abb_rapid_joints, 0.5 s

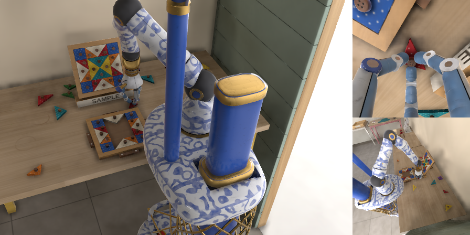R joints -48 47 -34 119 54 32 -31, 429 131 25, -1 1 -100, 100 8 -1, 13, tips 0 -13 147, 12 7 147, -14 8 146. Torso joints 577. Base. Camera -840 502 1107, 68 -31 -67, -39 -92 4
MoveAbsJ [-47.9,47.3,-34.2,118.8,53.9,31.6,-31.0], vmax, fine, tool0;
g_MoveTo 13.1;
Set_thumb [0.0,-13.1,146.5];
Set_index [12.1,6.8,146.8];
Set_middle [-14.4,8.4,146.3];
Set_torso [577.1];
Set_base [0.0,0.0,0.0];

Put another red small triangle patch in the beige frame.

MoveAbsJ [-49.2,45.7,-35.8,119.2,52.1,33.0,-29.4], vmax, fine, tool0;
g_MoveTo 0.0;
Set_thumb [0.0,-4.4,142.3];
Set_index [0.6,0.8,140.9];
Set_middle [-3.8,1.8,141.2];
Set_base [0.0,-0.1,0.0];
